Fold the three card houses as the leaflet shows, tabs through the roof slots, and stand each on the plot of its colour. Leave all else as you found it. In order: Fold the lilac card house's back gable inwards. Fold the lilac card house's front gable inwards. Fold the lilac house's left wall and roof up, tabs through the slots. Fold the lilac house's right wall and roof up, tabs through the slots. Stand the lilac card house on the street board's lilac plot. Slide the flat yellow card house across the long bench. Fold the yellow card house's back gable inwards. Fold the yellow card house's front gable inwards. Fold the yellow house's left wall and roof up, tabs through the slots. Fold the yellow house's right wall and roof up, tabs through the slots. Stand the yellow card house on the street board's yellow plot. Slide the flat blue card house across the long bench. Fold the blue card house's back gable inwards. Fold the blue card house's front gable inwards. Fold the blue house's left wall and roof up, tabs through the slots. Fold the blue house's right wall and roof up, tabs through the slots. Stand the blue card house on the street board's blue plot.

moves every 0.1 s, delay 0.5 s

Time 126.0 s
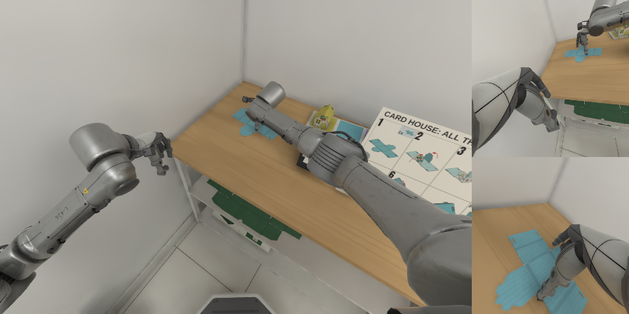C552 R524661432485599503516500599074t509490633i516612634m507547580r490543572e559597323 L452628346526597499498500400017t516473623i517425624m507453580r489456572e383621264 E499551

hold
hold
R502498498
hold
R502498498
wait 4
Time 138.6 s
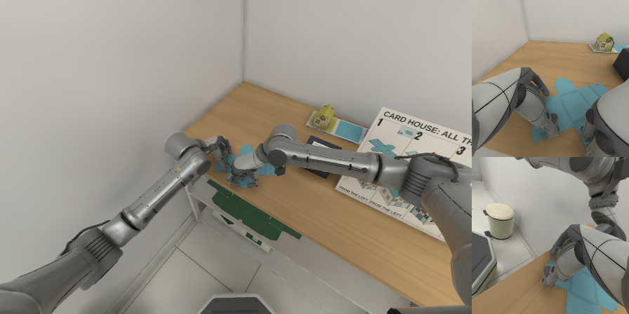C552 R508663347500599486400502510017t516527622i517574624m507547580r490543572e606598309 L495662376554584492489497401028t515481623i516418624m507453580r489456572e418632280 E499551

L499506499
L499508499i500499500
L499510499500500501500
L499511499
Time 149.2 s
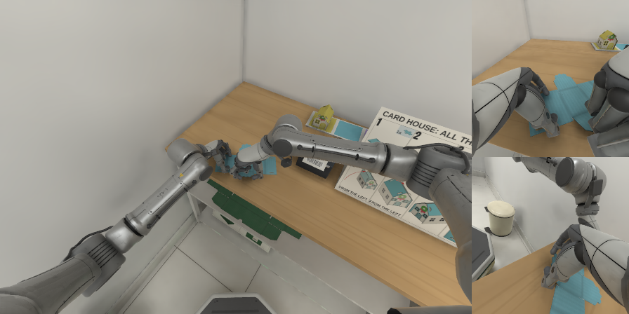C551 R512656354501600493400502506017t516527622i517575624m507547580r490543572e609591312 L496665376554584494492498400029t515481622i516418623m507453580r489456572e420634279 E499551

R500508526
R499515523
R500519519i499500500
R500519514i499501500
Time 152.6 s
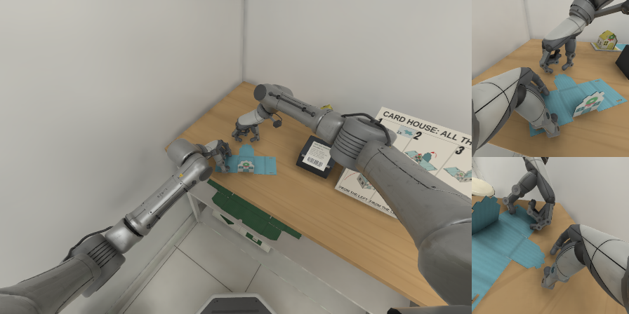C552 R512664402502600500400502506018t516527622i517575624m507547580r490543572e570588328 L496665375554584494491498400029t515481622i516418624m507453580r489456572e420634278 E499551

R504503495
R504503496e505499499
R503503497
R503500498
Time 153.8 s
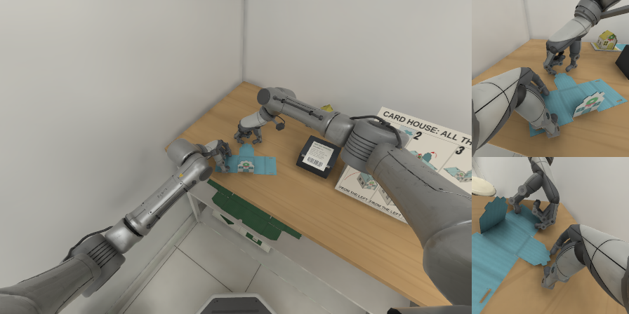C552 R514663399502600500400502506018t516527622i517576625m507547580r490543572e577588327 L496665375554584494491499400029t514481622i516418623m507453580r489456572e420634278 E499551

R500489479
R498492478i500501501e518496495
R496497477
R495503476
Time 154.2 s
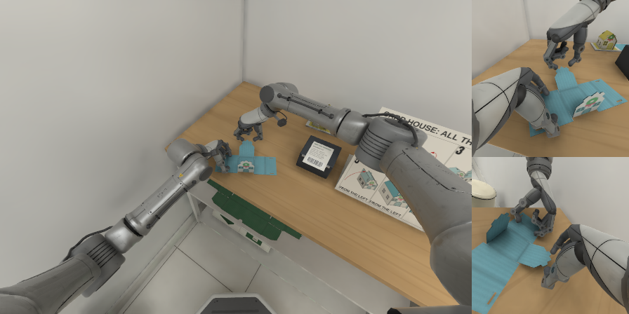C552 R514655395502600501400502506018t516527622i517576623m507547580r490543572e586586325 L496665375554584494491499400029t515481622i516418623m507453580r489456572e420634278 E499551

R496509476
R496514478
R497519482
R498519487
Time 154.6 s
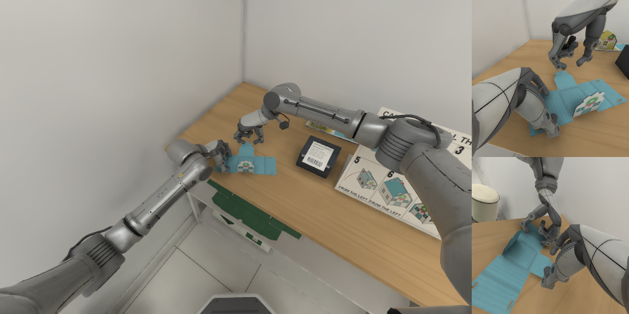C551 R513652385502600501400502506017t516527622i518573623m507547580r490543572e595585323 L496666375554584494491499400029t515481622i516418623m507453580r489456572e420634278 E499551

R499517491
R499513494
R500509497
R500504500
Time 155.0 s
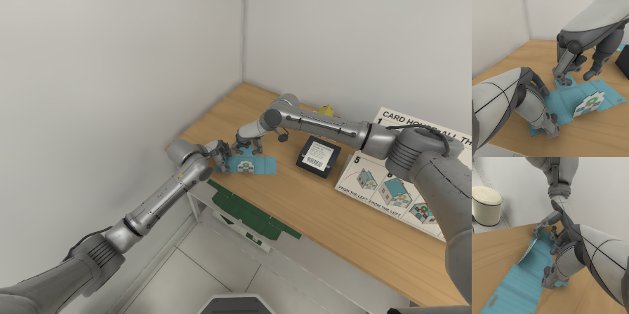C551 R512658376502600500400502506017t516527622i518574624m507547580r490543572e598589319 L496665375554584494491499400029t515481622i516418623m507453580r489456572e420634278 E499551

hold
Lt499506503
hold
hold
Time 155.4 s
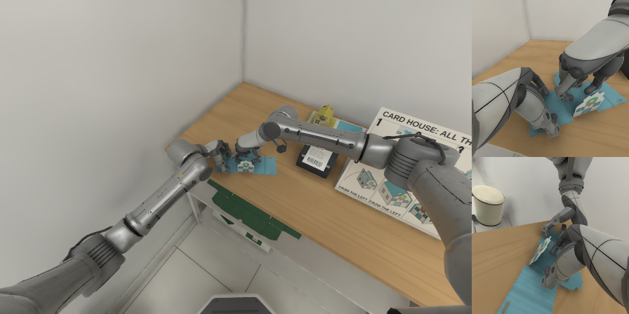C551 R512663373502600500400502506017t516527622i518574624m507547580r490543572e598592317 L496665375554584494491499400029t515481622i516418623m507453580r489456572e420634278 E499551

hold
Li498491502
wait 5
Lt499507502
R502498500
R512487500
R523477500500501500500
R527476500500504500500 Li497491502
R526483499500508500500
R524490499499512500500e524492488 Lt499507503
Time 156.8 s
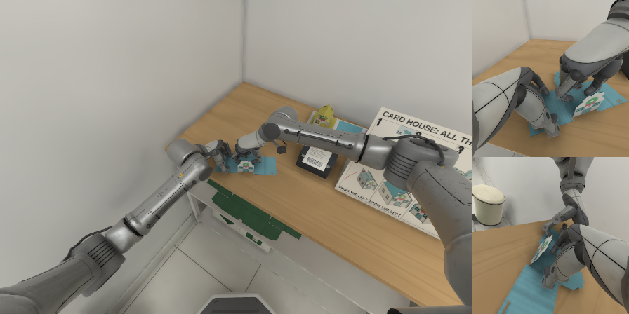C551 R512664373502600500400502506017t516527622i518574624m507547580r490543572e599592317 L496665375554584494491498400029t515481622i517417623m507453580r489456572e420634278 E499551

R524495500499514500500e522494487 Li497492502
R523496500500515500500
R521497500500515500500
R513499499500509500500
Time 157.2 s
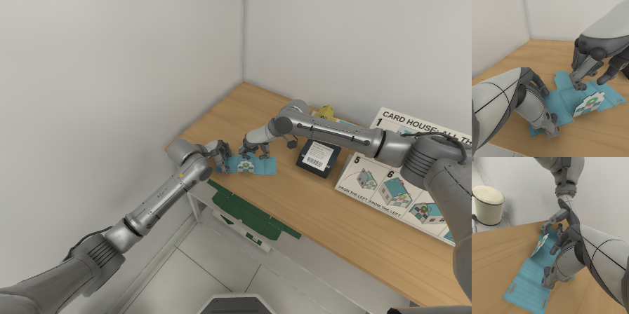C551 R521655373502600501401502510017t516527622i518574624m507547580r490543572e609587314 L495666375554584494491499400029t515481622i516418623m507453580r489456572e420634278 E499551

R504500500500503500500
hold
hold
hold
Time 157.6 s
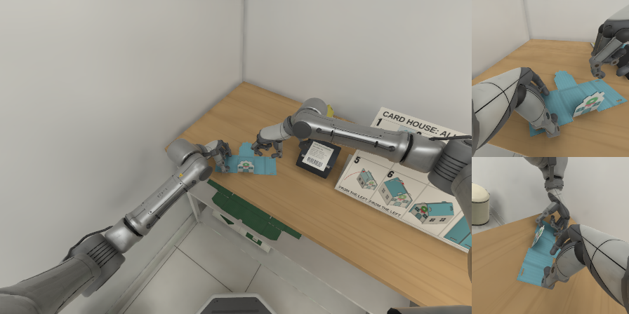C551 R532652373502600500405502531017t516527622i518574624m507547580r490543572e619586307 L495666375554584494491498400029t515481622i516418623m507453580r489456572e420634278 E499551

hold
R497484503500499500500
R493471508500497500500
R484477520500494499500
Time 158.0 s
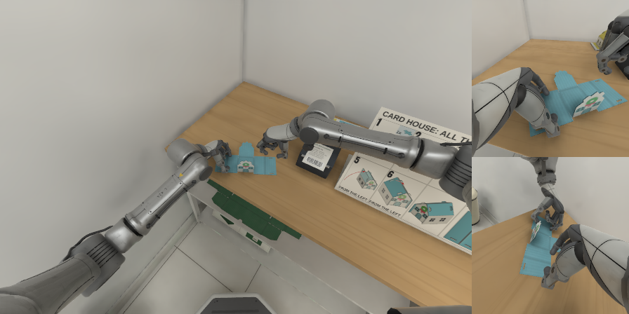C551 R534652373502600500407501537017t516527622i518574624m507547580r490543572e620586307 L495666375554584494491498400029t515481622i516418623m507453580r489456572e420634278 E499551

R474490533500490500500
R468497540500488500500
R468499541500488499500
R470502538500489499500
R474506534500490500500
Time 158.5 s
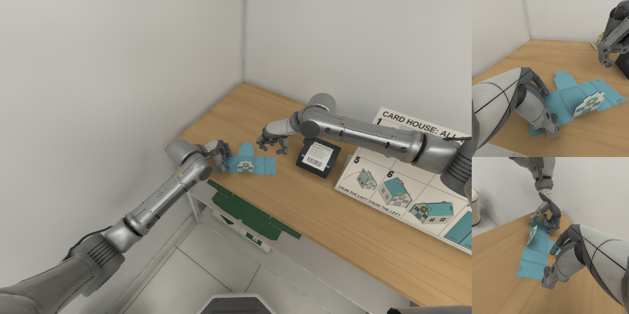C551 R532645376502600500406501534017t516527622i518574624m507547580r490543572e616582311 L495666376554584494491498400029t515481622i516417623m507453580r489456572e420634278 E499551

R481513525501493500500
R488520515501495500500
R495527507
R499531502
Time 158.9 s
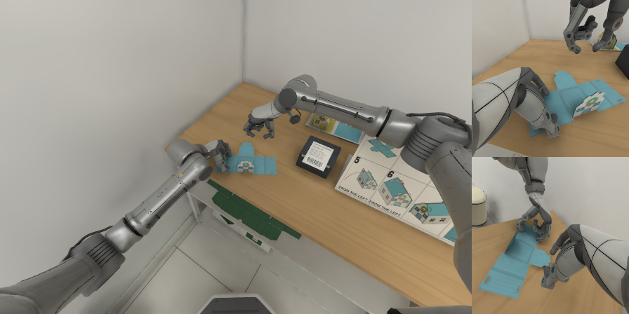C552 R519644392502600500401502517017t516527622i518574624m507547580r490543572e594580325 L496665375554584494491498400029t515481622i516418623m507453580r489456572e420634278 E499551

R501533500
R500531500 Lt499506502
R500519500
R500506500
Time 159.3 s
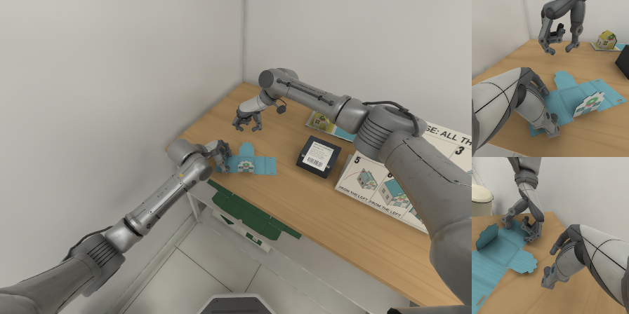C552 R512650402501600499400501506017t516527622i518574624m507547580r490543572e576582329 L496665375554584494491498400029t515481622i516418623m507453580r489456572e420634278 E499551

hold
hold
R501504498
R502509496
